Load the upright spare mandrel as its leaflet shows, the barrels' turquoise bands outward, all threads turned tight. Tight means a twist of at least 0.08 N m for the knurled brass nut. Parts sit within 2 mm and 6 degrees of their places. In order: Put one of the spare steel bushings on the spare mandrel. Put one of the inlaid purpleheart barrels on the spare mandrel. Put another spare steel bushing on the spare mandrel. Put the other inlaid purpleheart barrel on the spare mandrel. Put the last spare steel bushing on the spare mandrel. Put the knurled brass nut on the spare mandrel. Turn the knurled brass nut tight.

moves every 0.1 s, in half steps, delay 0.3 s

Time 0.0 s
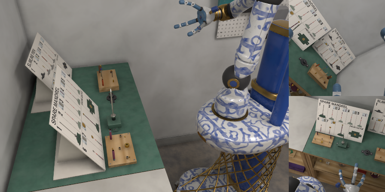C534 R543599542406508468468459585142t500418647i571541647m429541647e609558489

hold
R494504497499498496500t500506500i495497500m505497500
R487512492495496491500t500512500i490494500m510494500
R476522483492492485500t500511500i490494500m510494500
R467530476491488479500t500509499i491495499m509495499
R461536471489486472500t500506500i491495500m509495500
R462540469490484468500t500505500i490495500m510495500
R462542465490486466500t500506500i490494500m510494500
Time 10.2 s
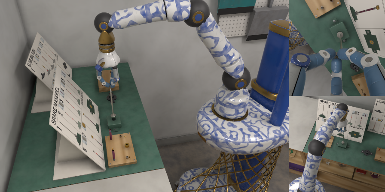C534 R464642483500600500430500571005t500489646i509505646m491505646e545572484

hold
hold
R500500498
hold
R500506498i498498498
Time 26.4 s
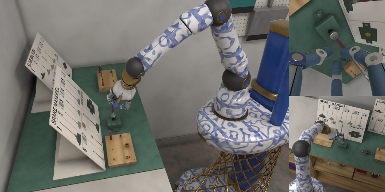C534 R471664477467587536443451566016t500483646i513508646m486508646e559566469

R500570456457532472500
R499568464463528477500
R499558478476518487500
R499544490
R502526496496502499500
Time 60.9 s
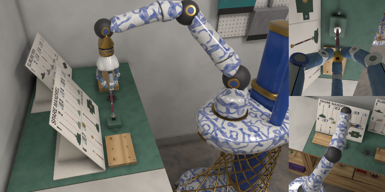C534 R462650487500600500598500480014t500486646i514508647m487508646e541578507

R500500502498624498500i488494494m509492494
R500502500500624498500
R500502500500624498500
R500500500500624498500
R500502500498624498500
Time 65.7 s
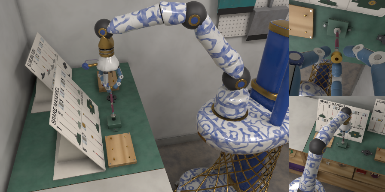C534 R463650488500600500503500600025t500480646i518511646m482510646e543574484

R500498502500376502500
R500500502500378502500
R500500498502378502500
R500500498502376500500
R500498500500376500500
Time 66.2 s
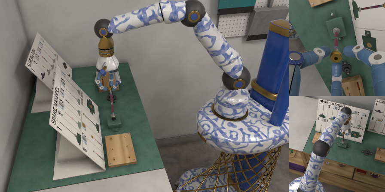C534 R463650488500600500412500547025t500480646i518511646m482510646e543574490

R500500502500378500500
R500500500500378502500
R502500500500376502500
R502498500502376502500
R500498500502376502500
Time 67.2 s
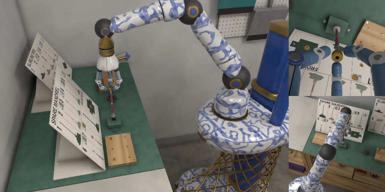C534 R463650487500600500515500401025t500480646i518511646m482510646e542575500

R502500500500386502500t500502500i498499500m502499500
R500500500500426502500t500505500i496498500m504498500
R500500500500470500500
Rt500505500i496497500m504498500
Rt500503500i496497500m504498500
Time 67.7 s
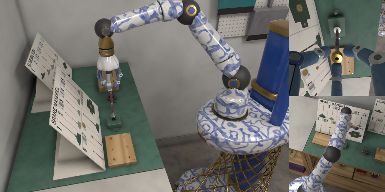C534 R463650487500600500594500467025t500480646i518510646m482510646e542578506

Rt500499500i496497500m500500499
Rt500504498i496498498m505497498
R500500500t500509495i490495494m511494494
R500500500500508500500t500511495i489494493m513493493
R500500500500550500500t500509496m512493494
R500498500500594500500
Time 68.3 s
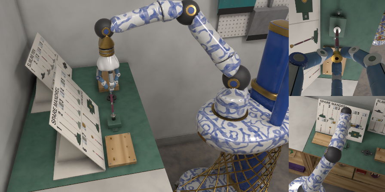C534 R463650487500600500598500480016t500484647i513507647m485508647e541578507

R500498500500618498500t500509496i489494494m512492494
R500500500500622498500t500510495i486493492m513491492e502494482
R500500500500624498500t500512494i485493491m514490491
R500500500498624500500i484492491m515490491
R498500498498624500500
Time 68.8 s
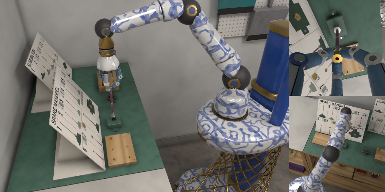C534 R463650487500600500573500431014t500486646i513507646m487508646e542577504

R498500500500622498500
R498500500500622498500
R498500500500624498500i483494490m514490491
R498500500498624498500
R498500500498624498500
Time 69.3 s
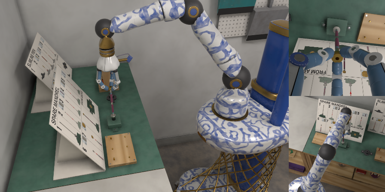C534 R463650487500600500471500404013t500486646i514506646m487508646e543575498

R498500500500624500500
R498500500500622500500
R498500500500622500500
R498500500498624498500
R498502500498624498500
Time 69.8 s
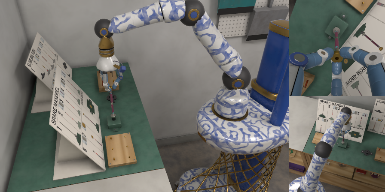C534 R463650487500600500401500484013t500486646i513506646m487507646e543574492

R498502500500624498500e500500488
R498502500500624500500
R498502502500622500500
R500502500500622498500i485494492
R500502500500624498500
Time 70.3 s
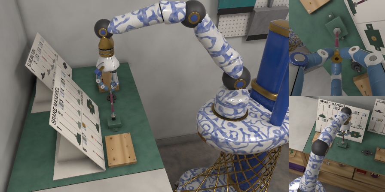C534 R463650487500600500441500581013t500486646i512507645m486507646e543574487

R500502500500624498500
R500502500500624500500
R500502500500622498500
R500502500500614498500
R500502500500574500500
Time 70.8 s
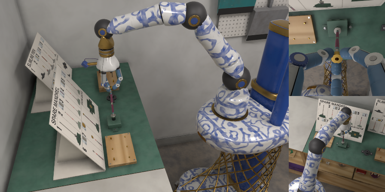C534 R463650487500600500546500589013t500486646i513507646m486507646e543574482

R500502500500530500500
hold
hold
Rt500509496i488494494m512493494
Rt500503499i496498498m504497498
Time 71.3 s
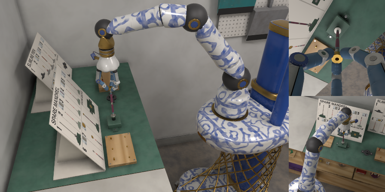C534 R463650488500600500595500531013t500486646i512507646m486507646e543574478

Rt500499500i501500500m499500500
Rt500499500i501501500m499500500
Rt500498500i501501500m499501500
Rt500498500i502501500m498501500
Rt500497500i502501500
hold
Rt500498500m499501500
Rt500498500i501501500
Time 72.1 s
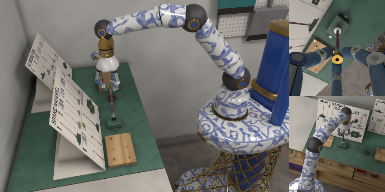C534 R463650487500600500595500531020t500483646i516509646m483509646e543575478

R500498500500492500500
R500498500500450500500i501501500
R500500500500406502500
R500500500500382502500
R500498500500378502500
R500498500500376502500
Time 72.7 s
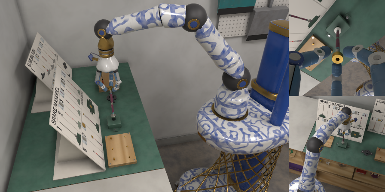C534 R463650487500600500585500552024t500480646i517510646m482510647e543575479

R500500502502376502500
R500500502502378502500
R500500500500378502500e501500526
R502500500500376500500
R502498500500376500500
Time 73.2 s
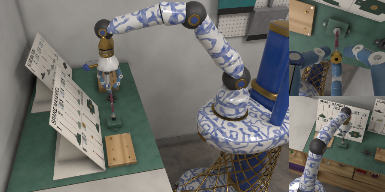C534 R463650487500600500492500600024t500480646i517511646m482510647e543574484

R500498500500378502500
R500500500500378502500
R500500500500376502500
R500500500502376500500
R500500500502376502500
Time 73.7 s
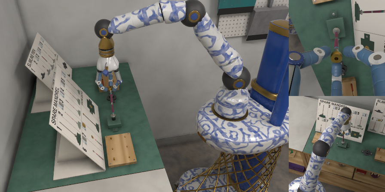C534 R463650487500600500407500538024t500480646i517511646m482510647e543574490

R500500500500378502500
R500498500500378500500
R500498500502376500500e496506528
R500500500502376502500
R502500502500376502500
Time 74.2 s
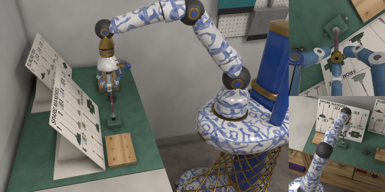C534 R463650487500600500425500434024t500480646i517511646m482510647e543574495

R500500500500378500500
R500498500500378500500
R500498500500376502500
R500500500500376502500
R500500500502378502500
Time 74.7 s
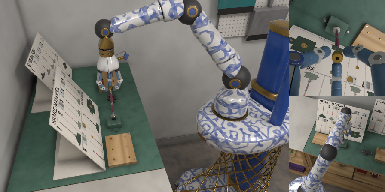C534 R463650487500600500526500403024t500480646i517511646m482510647e542576501

R500500500502386502500t500502500i499499500m502499500
R502500500500426502500t500504500i497498500m504498500
R500500502500470500500t500504500m504498500
Rt500504500i497498500m504498500
Rt500504500i497498500m501500500
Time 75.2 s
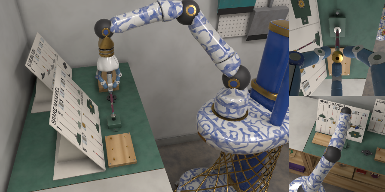C534 R463650487500600500597500474023t500481646i517510646m483510647e541578506

Rt500504500i496498500
Rt500502498i497498498m506496497
Rt500507496i491495495m512493494
R502500500500508500500t500508495i490494493m514492492
R500500500500550500500t500508496i490494494m513493493
R500500500500594500500i490495495
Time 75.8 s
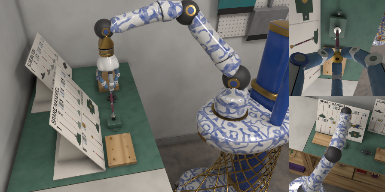C534 R463650487500600500598500480015t500485646i513508646m486509647e541578507

R500498500498618500500t500508496m512492493
R500498500498622498500t500509495i487494493m513490492
R500500500500624498500t500511495i485493492m514489491e500496482
R500500500500624498500i484493492m515489491
R500500500500624498500t500511495i484493491
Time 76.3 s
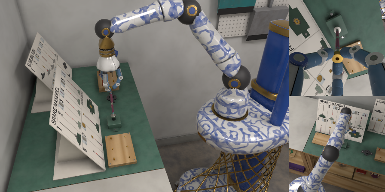C534 R463650488500600500565500424014t500486646i514507646m487509646e542576504

R498500500498622498500
R498500498498622498500
R500500500500624498500
R498500500500624498500
R498500500500624500500
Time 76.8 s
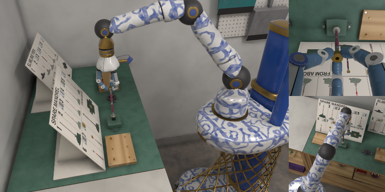C534 R463650488500600500461500408013t500486646i514507646m488507646e542575498

R498500500500624500500
R498500500500622498500
R498502500498622498500
R498502500498624500500
R498502500500624500500
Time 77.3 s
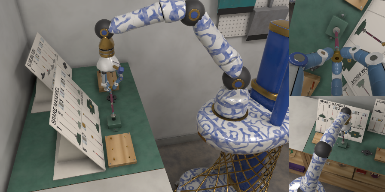C534 R463650487500600500400500494013t500485646i513507646m488507646e543574492

R498502500500624498500
R498502500500624498500e500500486
R498502500500622500500
R498502500500622500500t500513493i486494492m515492491
R498502500500624498500
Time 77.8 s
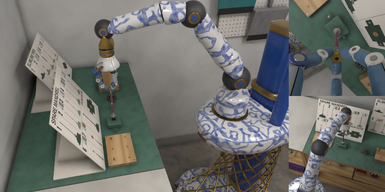C534 R463650487500600500451500587013t500485646i513507645m487507646e543574487

R498502500498624498500
R500502500500624498500
R500502500500622498500
R500502500500614498500
R500502500500574500500
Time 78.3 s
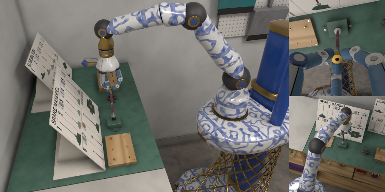C534 R463650487500600500555500583013t500486645i512508645m486507646e543574482

R500502500500530500500
hold
hold
Rt500508496i489494494m512493494
Rt500503499i496498498m504498498
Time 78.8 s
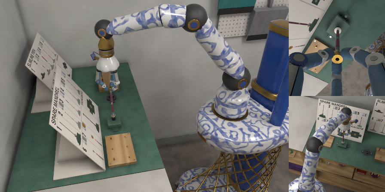C534 R463650487500600500595500531013t500487645i513508645m487507646e543575478

Rt500499500i501500500m499500500
Rt500499500i501501500m499501500
Rt500498500i501501500m499501500
Rt500498500i502501500m498501500
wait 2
R500500500500492500500t500498500
R500500500500450500500t500497501i501500501m499501500
R500498500500406502500
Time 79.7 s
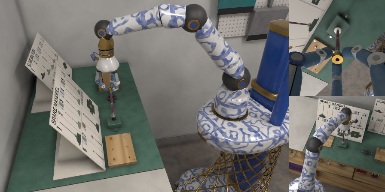C534 R463650487500600500595500531020t500483646i516510646m484509646e543575478

R500498500502382502500
R502498500502378502500t500499500i501500500
R500500500500376502500
R500500502500376502500
R500498502500376502500e500500528
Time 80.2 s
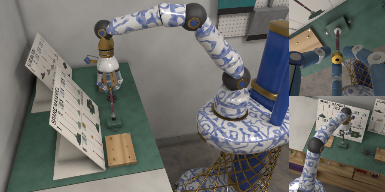C534 R463650487500600500564500577024t500480647i517510647m483510647e543574481

R500498500500378502500
R500498500500378500500
R500500500502376500500
R500500500502376502500
R500500500500378502500
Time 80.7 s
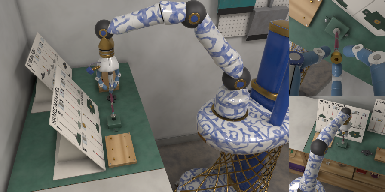C534 R463650487500600500460500592025t500480647i518510646m482510647e543574487

R500498500500378500500
R500500500500376500500
R500500500500376502500
R502500500500378502500
R500500500502378502500
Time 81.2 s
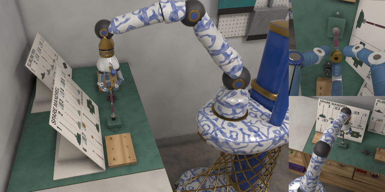C534 R463650487500600500400500505025t500480647i518510646m482510647e543574491

R500500500502376502500e496506528
R500498500500376500500
R500498502500376500500
R500500500502378502500
R502500500502378502500
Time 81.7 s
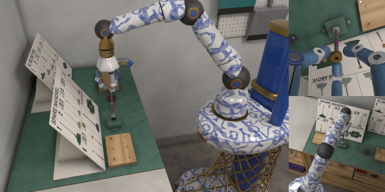C534 R463651487500600500451500413025t500480647i518510646m482510647e543575497

R502498500500376502500
R500498500500376502500
R500500502500378502500
R500500500502386502500t500503500i498499500m502499500
R500500500502426500500t500505500i496498500m504497500
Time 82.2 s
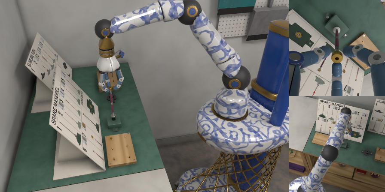C534 R463650487500600500556500417025t500480647i518510646m482510647e542577503

R500500500500470500500t500505500i496498500
Rt500505500i496498500m504497500
Rt500505500i496498500m501500500
Rt500503499i496498498m505497498
Rt500507496i490494494m511494494
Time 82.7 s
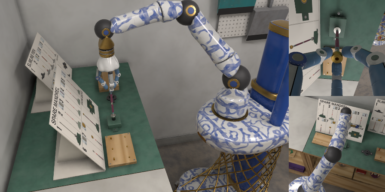C534 R463650487500600500598500480018t500484647i515508647m485509647e541578507

Rt500508495i488493493m513492493
R500500500500508500500i489494494
R500500500500550500500
R500500500500594498500
R500500500500618498500t500508496m512492493
R500500500500622498500t500510495i487494493m513491492
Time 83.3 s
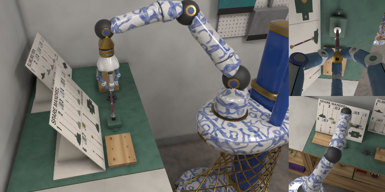C534 R463650487500600500598500478014t500486646i513507646m486508647e541578507

R500500500500624498500t500511494i485493491m514490491e502492482
R500500500498624498500t500512494i484493491m515489491
R500500500498624500500
R500500498500622498500i483494491
R498500498500622498500
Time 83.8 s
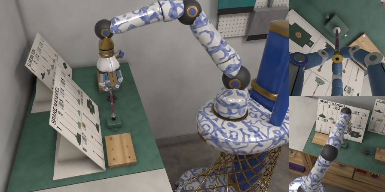C534 R463651487500600500536500407013t500486646i514506646m487508646e542576502

R498500500500624498500
R498500500500624500500
R498500500498624500500
R498500500498622498500
R498502500498622498500
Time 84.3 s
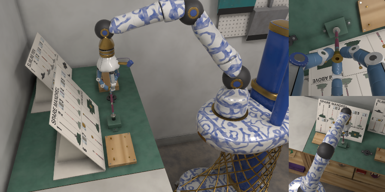C534 R463651488500600500433500426013t500486646i514506646m487508646e543574496

R498502500500624498500
R498500500500624498500
R498502500500624498500e500502486
R498502500500624500500
R498502500500624500500
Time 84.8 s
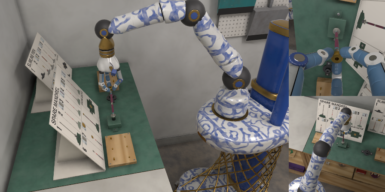C534 R463650487500600500404500527013t500486646i513506646m487507646e543574490

R498502500500622498500
R498502500498622498500
R498502500500624500500i485495492m515489491
R500502500500624500500
R500502500500622498500
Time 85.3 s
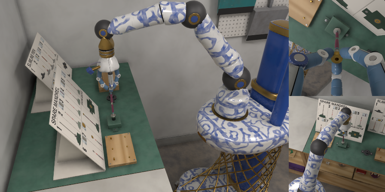C534 R463650487500600500481500598013t500486646i513507646m487507646e543574485

R500502500498622498500
R500502500500616498500
R500502500500576500500
hold
R500502500500504500500
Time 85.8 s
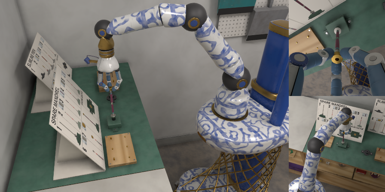C534 R463650487500600500579500561013t500486646i513507646m486507646e543575480

hold
Rt500509496i488495494m512492493
Rt500503499i496498498m504497498
Rt500499500i501500500m499500500
Rt500499500i501501500m499500500
Rt500498500i501501500m499500500
Rt500498500i501501500m498501500
Rt500497500i502502500m497502500
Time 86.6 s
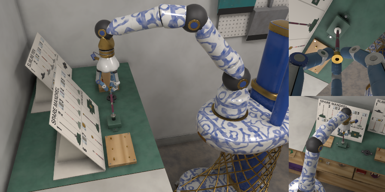C534 R463650487500600500595500531015t500485646i514508646m485508647e543575478

hold
Rt500498500i501501500m499501500
Ri501500500
R500500500500492500500t500499500i501500500
R500500500500452500500t500499500
R500500500500406500500
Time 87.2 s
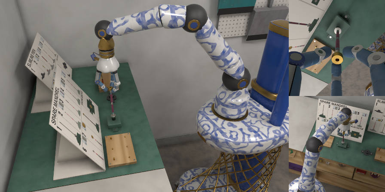C534 R463651487500600500595500531023t500481646i517510646m482510647e543575478

R500498500500382502500
R500498500500376502500
R500498500502376502500e503496527
R500500500502376502500
R500500502500378502500
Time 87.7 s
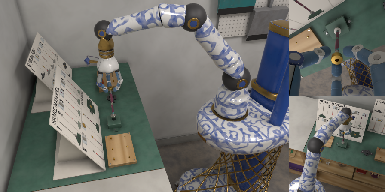C534 R463651487500600500564500577024t500480646i517510646m482510647e543575481

R500500500500378502500
R500498500500376502500
R502498500500376500500
R500498500500376500500
R500500500500378502500
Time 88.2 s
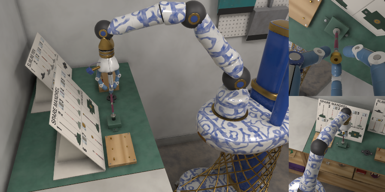C534 R462651487500600500460500592024t500480646i517510646m482510647e543574487

R500500500500378502500
R502500500502376502500
R500500500502376502500
R500500500502378500500
R500500502500378500500e496506528
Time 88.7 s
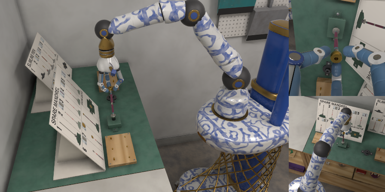C534 R463651487500600500400500505024t500480646i517510646m482510647e543574492

R500500500500376502500
R500498502500376502500
R500498500502376502500
R500500500502378502500
R502500500500378500500
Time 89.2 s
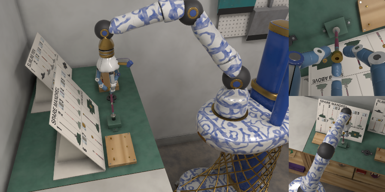C534 R463651487500600500451500413024t500480646i517510646m482510647e543575497

R500498500500376500500
R500498500502376502500
R500500500502378502500
R502500500500386502500t500502500i498499500m503499500e496512530
R500500502500426502500t500505500i496498500m505498500
